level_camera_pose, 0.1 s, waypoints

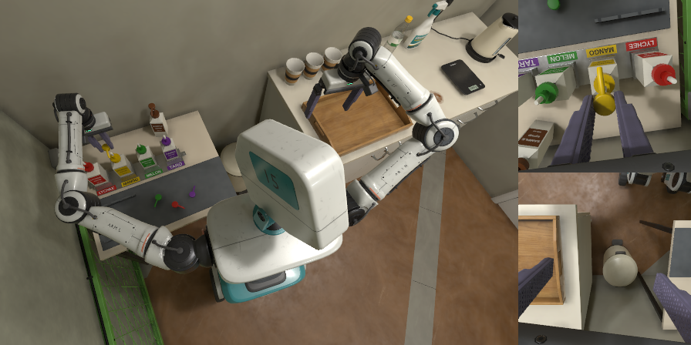R 306 710 534, 0 100 0, -96 0 -29, 128. L -464 970 488, 0 100 0, -91 0 -42, 25. Base. Camera 1231, 11 91 39, 99 -12 0
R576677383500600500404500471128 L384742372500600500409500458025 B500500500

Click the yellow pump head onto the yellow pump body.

R577677383 L384750372500600500409500459015
